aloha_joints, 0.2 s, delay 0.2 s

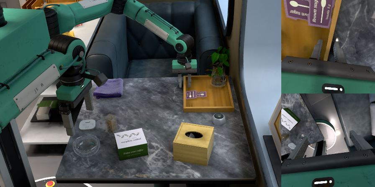R joints 104 54 -81 123 108 -102 72, 448 -223 1091, 0 0 -100, 0 -100 0, 110. L joints 86 67 -111 84 91 -65 -60, 574 527 772, 0 -1 -100, -98 -22 0, 30. Torso joints 598. Camera 908 -956 1683, -30 79 -53, 95 31 -8
[1.504, 1.165, -1.945, 1.472, 1.592, -1.128, -1.047, 0.27, 1.807, 0.939, -1.419, 2.154, 1.880, -1.775, 1.258, 1.00, 0.598]

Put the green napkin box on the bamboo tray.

[1.524, 1.172, -1.939, 1.498, 1.583, -1.157, -1.035, 0.27, 1.807, 0.940, -1.419, 2.155, 1.880, -1.775, 1.258, 1.00, 0.598]
